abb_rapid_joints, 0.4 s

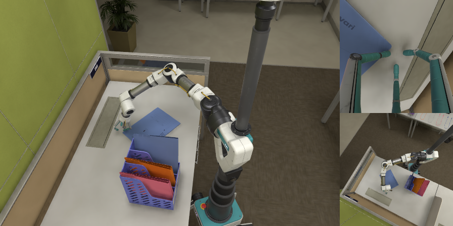R joints 81 81 -106 78 -107 48 -127, 510 -647 20, 27 -27 -92, 66 -64 39, 38, tips 0 -23 199, 23 13 200, -23 13 199. Torso joints 360. Base. Camera 470 592 1452, -17 -65 -74, -95 30 -4
MoveAbsJ [80.6,80.5,-105.9,78.3,-107.1,47.6,-126.7], vmax, fine, tool0;
g_MoveTo 38.0;
Set_thumb [0.0,-23.4,198.6];
Set_index [23.1,13.2,199.7];
Set_middle [-22.8,12.9,199.4];
Set_torso [360.1];
Set_base [0.0,0.0,0.0];

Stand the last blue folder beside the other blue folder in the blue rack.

MoveAbsJ [79.7,84.0,-105.1,97.9,-120.5,52.3,-110.9], vmax, fine, tool0;
g_MoveTo 44.1;
Set_thumb [0.0,-32.0,200.6];
Set_index [22.6,12.8,199.6];
Set_middle [-22.4,12.9,199.4];
Set_base [0.0,-0.1,0.0];
